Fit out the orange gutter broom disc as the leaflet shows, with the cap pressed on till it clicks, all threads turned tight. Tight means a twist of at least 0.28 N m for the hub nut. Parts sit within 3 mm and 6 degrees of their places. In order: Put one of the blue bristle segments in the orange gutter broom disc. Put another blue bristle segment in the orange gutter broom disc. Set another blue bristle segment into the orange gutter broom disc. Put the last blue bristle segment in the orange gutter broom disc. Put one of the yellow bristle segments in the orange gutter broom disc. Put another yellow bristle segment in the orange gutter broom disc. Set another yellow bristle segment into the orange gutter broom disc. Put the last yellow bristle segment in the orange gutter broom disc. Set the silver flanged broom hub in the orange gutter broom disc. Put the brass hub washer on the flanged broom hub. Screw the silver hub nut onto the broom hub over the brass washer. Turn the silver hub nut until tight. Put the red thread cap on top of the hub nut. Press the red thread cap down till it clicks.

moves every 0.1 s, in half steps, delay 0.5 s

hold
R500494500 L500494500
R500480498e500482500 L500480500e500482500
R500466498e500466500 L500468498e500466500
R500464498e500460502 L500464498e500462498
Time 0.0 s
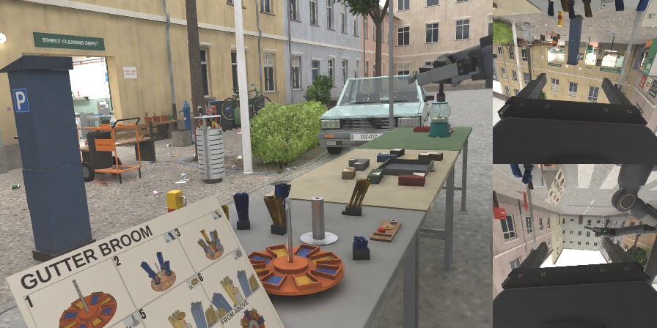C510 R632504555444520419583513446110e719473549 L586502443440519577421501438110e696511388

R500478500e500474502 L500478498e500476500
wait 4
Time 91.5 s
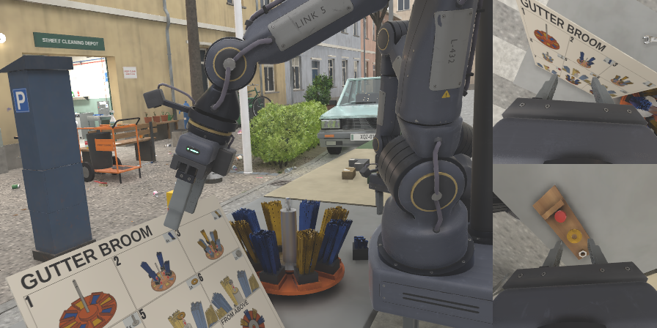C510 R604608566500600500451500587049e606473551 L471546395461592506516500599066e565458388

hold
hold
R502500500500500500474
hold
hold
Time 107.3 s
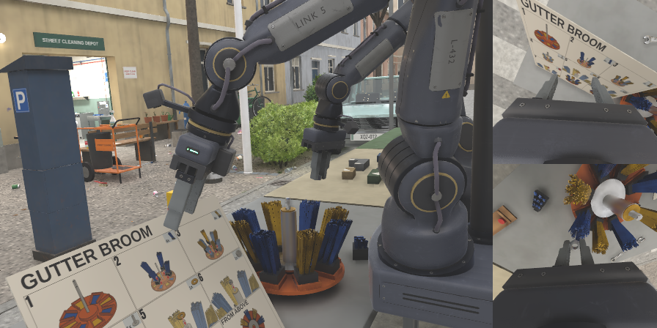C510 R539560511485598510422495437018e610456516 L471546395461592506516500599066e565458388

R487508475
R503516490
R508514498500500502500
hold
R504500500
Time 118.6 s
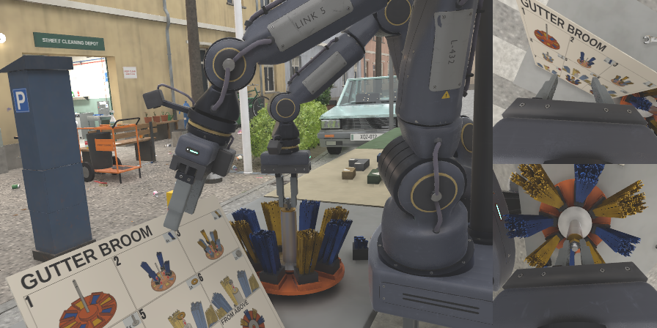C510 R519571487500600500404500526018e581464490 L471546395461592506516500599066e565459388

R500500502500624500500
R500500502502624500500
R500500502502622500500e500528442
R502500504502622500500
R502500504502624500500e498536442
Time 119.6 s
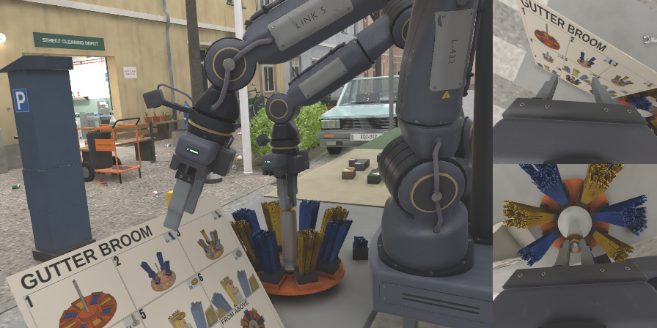C510 R519571487500600500583500556018e582473462 L471546395461592506516500599066e565458388

R504500504502624500500
R504500504502624500500
R504500504500624500500e492548465
R504500502500624500500
R504500502500618498510
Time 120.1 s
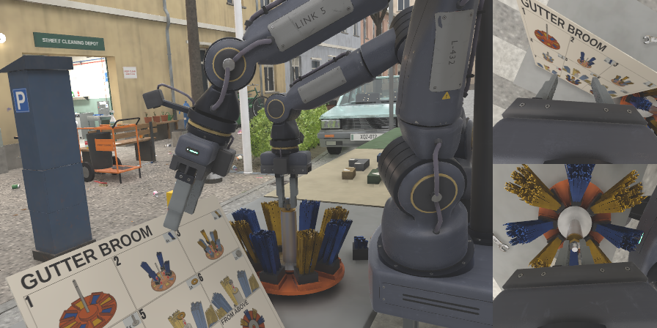C510 R519571487500600500588500453018e581483450 L471546395461592506516500599066e565459388

R504500502500574498500
R504500502502528500500
hold
R504498500500500500500
Re496506498
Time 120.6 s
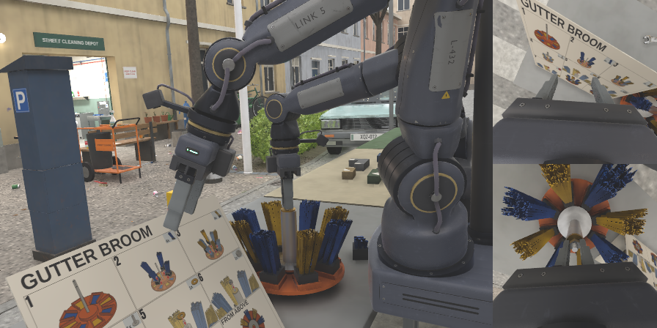C510 R519571487500600500498500400018e579494441 L471546395461592506516500599066e565459388

hold
hold
hold
R502500502500452500500
R502500502500402500500
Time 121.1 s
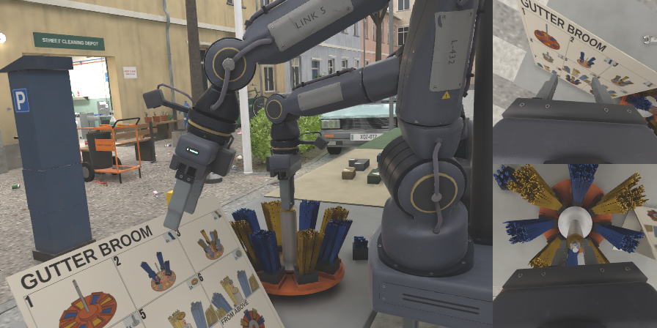C510 R519571487500600500465500406028e579497439 L471546395461592506516500599066e565459388

R502498500500378500500e508460527
R502498500500378500500
R502498500500376500500e506460530
R502498502500378500500
R504498500500376500500e506458536
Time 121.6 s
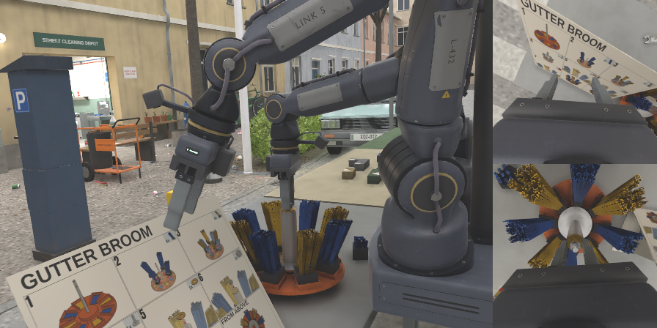C510 R519571487500600500475500403028e578497439 L471546395461592506516500599066e565458388

R504498500500376500500
R504498500500376500500
R502500502500376500500e503464546
R502500500500378500500
R502498500500376500500
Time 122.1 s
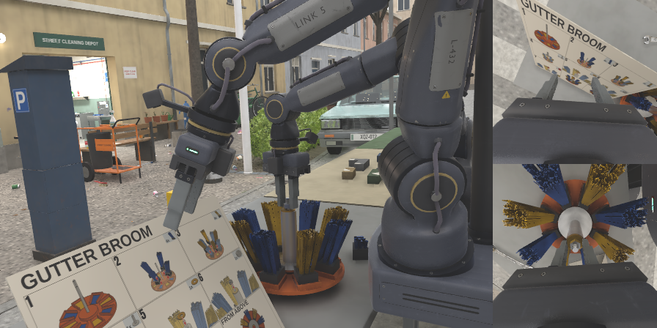C510 R519571487500600500574500433028e580486447 L471546395461592506516500599066e565458388

R502498500500376500500e501468552
R504498502500380500500
R502498500500378500500
R502498500500380498500e497480552
R502498500500378500500
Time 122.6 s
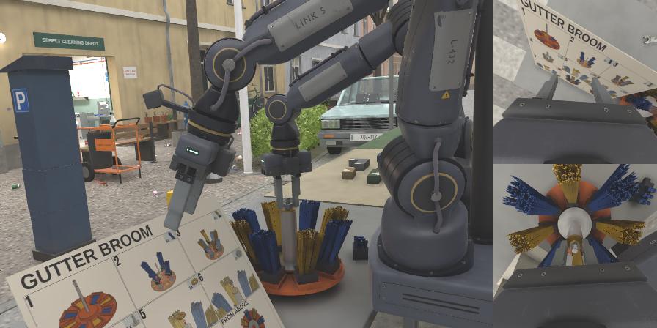C510 R519572487500600500594500535028e582475459 L471546395461592506516500599066e565458388

R504500500500378500500
R504498502500378500500e497486552
R504498502500378500500
R502498500500378500500
R502500500500376500500e495496550
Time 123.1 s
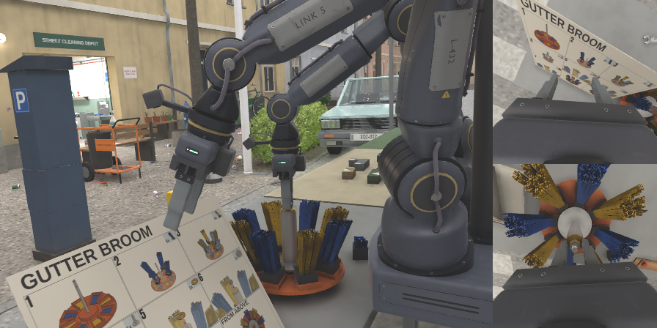C510 R519571487500600500522500597028e582468473 L471546395461592506516500599066e565458388

R502500500500378500500
R502498500500388500484
R504498502500426500500
R504498502500472500500
hold
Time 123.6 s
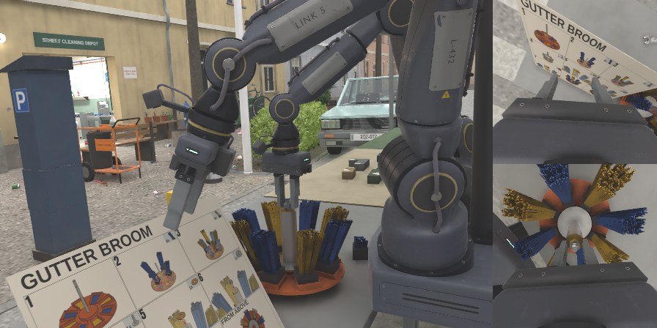C510 R519571487500600500417500556028e581465487 L471546395461592506516500599066e565458388

hold
hold
R502498500500508500492
R502498500500548500500e501500476
R502500500500594500500
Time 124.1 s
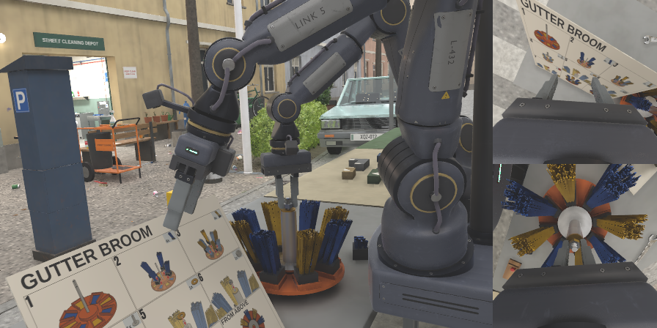C510 R519571487500600500401500483019e580464496 L471546395461592506516500599066e565459388

R502500500500620500500
R502500500500624500500e505504444
R502500500500624502500
R502500500500624502500
R500500500500622500500e503514444
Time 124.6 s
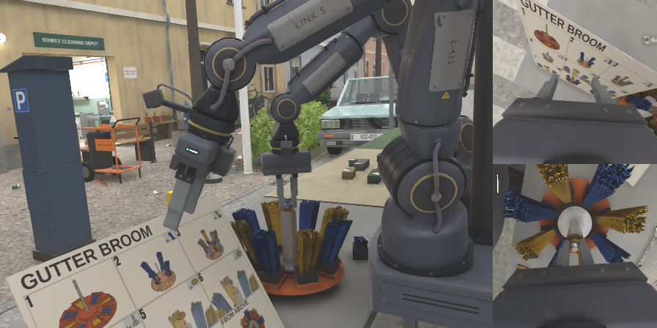C510 R519571487500600500400500504018e580464495 L471546395461592506516500599066e565459388

R500500500500622500500
R500500502500624502500
R500500502502626502500e502524440
R500500502502622500500
R500500504500620500500e500530440
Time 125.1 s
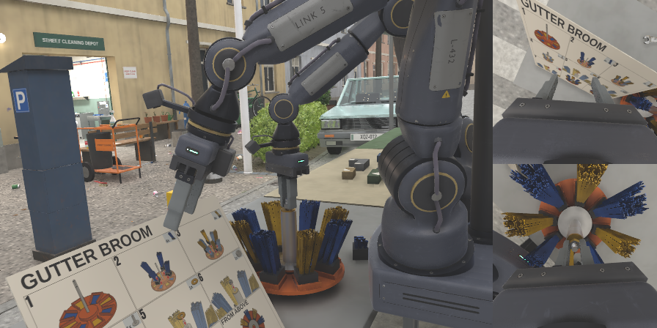C510 R519572487500600500448500586018e581465482 L471546395461592506516500599066e565458388

R500500504500622502500
R500500504502622500500
R502500504502622500500
R502500504502624500500e497542446
R502500504502622500500
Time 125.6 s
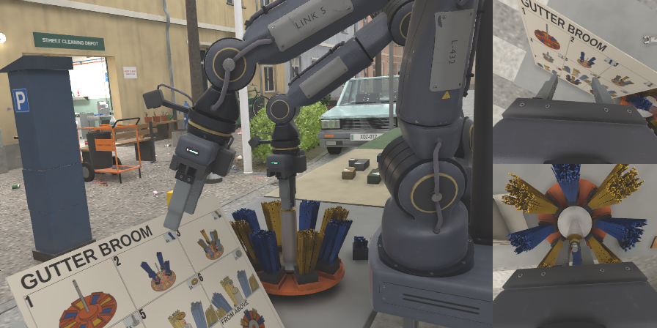C510 R519572487500600500561500579018e582471467 L471546395461592506516500599066e565459388

R502500504502624500500
R504500504502622500500e493546455
R504500504502622500500
R504500504502622500500e492548461
R504500504502622500500
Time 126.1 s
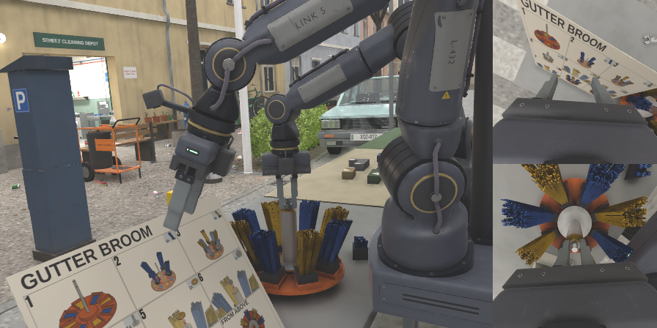C510 R519572487500600499598500482018e581479454 L471546395461592506516500599066e565459388

R504500504500622500500e492548467
R506500502500616498510
R506500502500574498500
hold
R504498502502506500500
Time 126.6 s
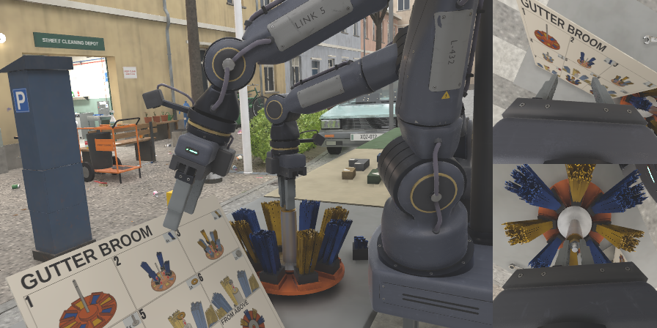C510 R519572487500600500540500408018e580490444 L471546395461592506516500599066e565459388

R502498500
hold
hold
hold
R504500500500450500500
